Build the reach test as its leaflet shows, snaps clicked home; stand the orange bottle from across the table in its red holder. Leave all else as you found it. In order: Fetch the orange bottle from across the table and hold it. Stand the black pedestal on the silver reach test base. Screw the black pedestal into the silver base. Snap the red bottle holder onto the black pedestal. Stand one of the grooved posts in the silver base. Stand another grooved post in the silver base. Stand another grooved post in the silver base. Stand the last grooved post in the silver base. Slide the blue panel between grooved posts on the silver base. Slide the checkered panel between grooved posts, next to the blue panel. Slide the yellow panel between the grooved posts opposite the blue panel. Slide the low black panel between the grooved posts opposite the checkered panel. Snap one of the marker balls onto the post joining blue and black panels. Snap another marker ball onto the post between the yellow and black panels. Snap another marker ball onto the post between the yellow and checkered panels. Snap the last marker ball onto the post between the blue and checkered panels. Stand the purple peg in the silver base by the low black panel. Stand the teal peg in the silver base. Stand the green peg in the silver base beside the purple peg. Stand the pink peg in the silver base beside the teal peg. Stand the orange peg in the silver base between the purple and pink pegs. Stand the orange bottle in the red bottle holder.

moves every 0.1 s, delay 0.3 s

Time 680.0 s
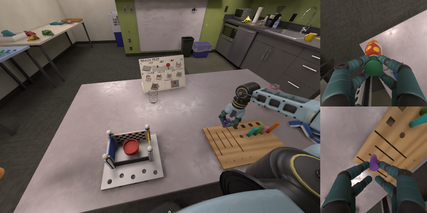C545 R588634348501600500577500436016t518485631i519518631m481512630r481488629e616560279 L346575274500600500528500596016t519516630i519484630m481487630r481512630e377546209

R426490493500490501500t500508497i500487495m500495498r500505498e480496537 Li507536476m508528483r508471483
R426489490500490501500t500507498i500489497m500499500r500501500e478495539 Li507536476m508528483r508471483
R427489487500491501500t500505498i500492497m500502500r500498500e473493539 Li507536475m508528483r508471482e500496501
R428490484500491501500t500504499i500493498m500503501r500497501e471494539 Li507536475m508528483r508471482
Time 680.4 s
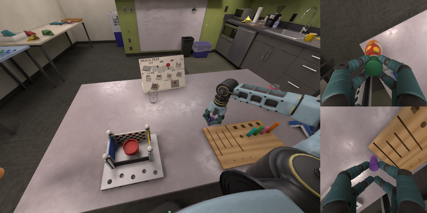C545 R565631347501600500583499445015t518485631i519516631m481506628r481493628e611560290 L346575274500600500528500596016t519516630i519484630m481487630r481512630e377545208

R429489482500491501500t500503499i500494498m500504501r500496501e467494539 Li507536476m508528483r508471483
R429489479500490501500t500504499m500502501e463493538 Li507536476m508528483r508471483
R430490476500490501500r500499501e458492538 Li507536476m508528483r508471483
R431490473500490501500t500506498i500491497m500498499r500502499e456493536 Li507536475m508528483r508471483
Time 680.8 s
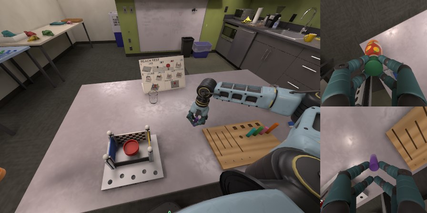C545 R545630344500600500588500452015t518485631i519517631m481508628r481492628e605560299 L346576274500600500528500596016t519516630i519484630m481487630r481512630e377546208

R432490470500490501500 Li507536475m508528483r508471482
R434489468500491501500t500505498i500492497r500502499 Li507536476m508528483r508471483
R435489465500490501500m500500501 Li507536476m508528483r508471483
R436489462500491501500i500491497m500500501 Li507536476m508528483r508471483
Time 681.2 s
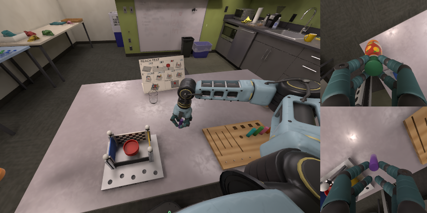C545 R523627338501600500592499462016t518485631i519517631m481510629r481490629e593557310 L346576274500600500528500596016t519516630i519484630m481487630r481512630e377546208

R437490460500490501500t500506498i500490497m500499500r500501500 Li507536476m508528483r508471483
R439490458500490501500e438492517 Li507536475m508528483r508471483
R441490456500490501500i500491497e436493513 Li507536475m508528483r508471482
R442490453499491501500t500505499i500492497m500501500r500499501 Li507536476m508528483r508471483
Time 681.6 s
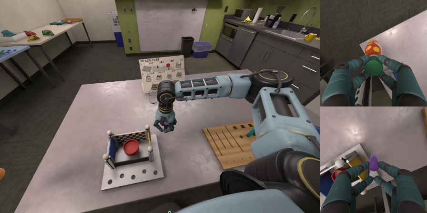C545 R503623328501600500596499471015t518485631i519517631m481509629r481491628e578555319 L346576274500600500528500596016t519516630i519484630m481487630r481512630e377546208

R444491451499491501500t500504499i500493498r500498501 Li507536476m508528483r508471483
R445494449499491501500i500494498m500502501r500497501 Li507536476m508528483r508471483
R447498448500490501500t500503499i500495498m500503501r500497501 Li507536475m508528483r508471483
R448505446500490501500i500496498m500504501r500497501 Li507536475m508528483r508471482
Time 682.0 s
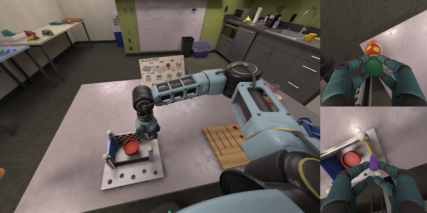C545 R481620313501600500598499482015t518485631i519517631m481508629r481492629e554553324 L346576274500600500528500596016t519516630i519484630m481487630r481512630e378546208

R452514447500491501500t500502499i500496499r500497501 Li507536476m508528483r508471483
R457527450500492501500t500503499i500494498m500501500r500499500 Li507536476m508528483r508471483
R464539457500493501500t500505498i500491497m500497499r500503499 Li507536476m508528483r508471483
R474552467500494502500t500508497i500487495m500492497r500508497 Li507536476m508528483r508471483
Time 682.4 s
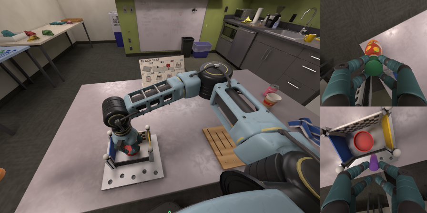C545 R467620299501600500600499491016t518485631i519517631m481511630r481489630e538554323 L346576274500600500528500596016t519516630i519484630m481487630r481512630e378546208

R484558479t500509497i500486495m500491497r500509497 Li507536475m508528483r508471482
R493557489m500494498r500506498 Li507536475m508528483r508471482
R499550495t500507498i500488496m500498499r500502499 Li507536476m508528483r508471483
R501538498t500506498i500491497m500501500r500499500 Li507536476m508528483r508471483
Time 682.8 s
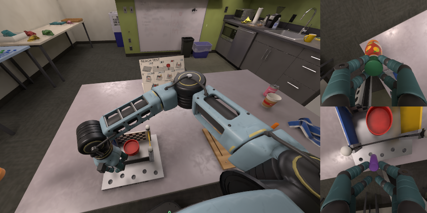C545 R454630285502600500600498499015t518485631i519516631m481509629r481491629e522559318 L347576274500600500528500596016t519516630i519484630m481487630r481512630e378546208

R502526500500500501500t500504499i500493498m500503501r500497501 Li507536476m508528483r508471483
R502516500t500503499i500494498m500504501r500496501 Li507536475m508528483r508471483
R502509500 Li507536475m508528483r508471483
Ri500495498 Li507536476m508528483r508471483
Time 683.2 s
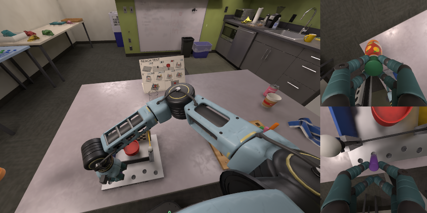C545 R452646282501600500600499501015t518485631i519516631m481507628r481493628e517568315 L347576274500600500528500596016t519516630i519484630m481487630r481512630e378546208

Rt500505498i500492497m500499500r500501500 Li507536476m508528483r508471483
Rt500507497i500489496m500495498r500505498 Li507536476m508528483r508471483
Rt500509497i500487495m500493497r500507497 Li507536475m508528483r508471482
Li507536475m508528483r508471482
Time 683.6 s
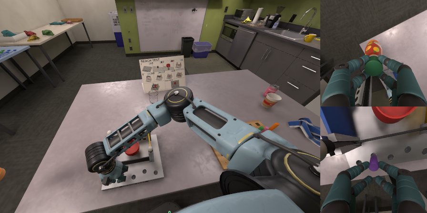C545 R452650282500600500600500501016t518485631i519517631m481510629r481489629e517570315 L347576274500600500528500596016t519516630i519484630m481487630r481512630e378546208

Rm500497499r500503499 Li507536476m508528483r508471483
Rt500507498i500488496m500499500r500501500 Li507536476m508528483r508471483
Rt500506498i500489496 Li507536476m508528483r508471483
R503499500t500505499i500490497m500501501r500499501 Li507536475m508528483r508471483
